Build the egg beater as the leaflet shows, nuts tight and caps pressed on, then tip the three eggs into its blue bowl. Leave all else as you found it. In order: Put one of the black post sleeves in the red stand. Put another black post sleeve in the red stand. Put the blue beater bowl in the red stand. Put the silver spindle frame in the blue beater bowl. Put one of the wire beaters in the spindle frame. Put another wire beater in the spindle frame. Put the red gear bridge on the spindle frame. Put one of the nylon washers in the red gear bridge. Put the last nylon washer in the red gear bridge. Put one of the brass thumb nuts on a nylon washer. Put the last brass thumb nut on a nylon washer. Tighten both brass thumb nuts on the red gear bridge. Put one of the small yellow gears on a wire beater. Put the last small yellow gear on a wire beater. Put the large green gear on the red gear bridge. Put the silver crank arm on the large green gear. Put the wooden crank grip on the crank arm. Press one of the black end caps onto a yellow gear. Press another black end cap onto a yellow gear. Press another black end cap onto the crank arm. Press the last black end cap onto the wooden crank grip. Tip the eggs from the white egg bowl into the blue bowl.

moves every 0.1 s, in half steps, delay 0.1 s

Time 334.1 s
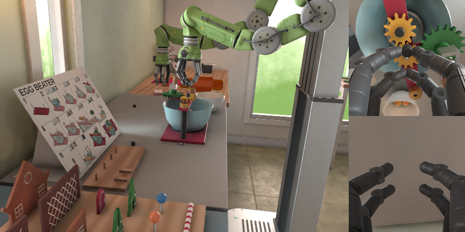C517 R490575650500600500474500403035t518474646i518526647m482526647r482474647e565516632 L523557565499600499408499538010t518513646i518487646m482494645r482505645e589511528

hold
hold
L503500497501500499500
hold
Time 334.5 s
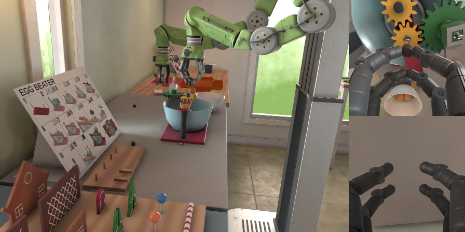C517 R490576650500600500474500403035t518474646i518526647m482526647r482474647e565516632 L525557571499600500408499540010t518513646i518487646m482494645r482505645e589511529

hold
L500520497
L498540496
L498536496
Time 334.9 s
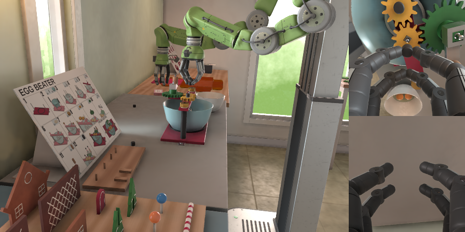C517 R490575650500600500474500403035t518474646i518526647m482526647r482474647e565516632 L525559571500600500408500540010t518513646i518487646m482494645r482505645e589512529

L500520497
L503512497
L504510498
L503508500
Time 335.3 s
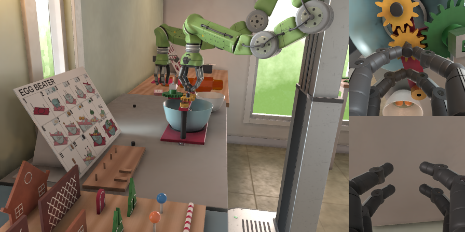C517 R490576650500600500474500403035t518474646i518526647m482526647r482474647e565516632 L525564570500600500408500540010t518513646i518487646m482494645r482505645e589515529

L503508500
L501504499
hold
hold
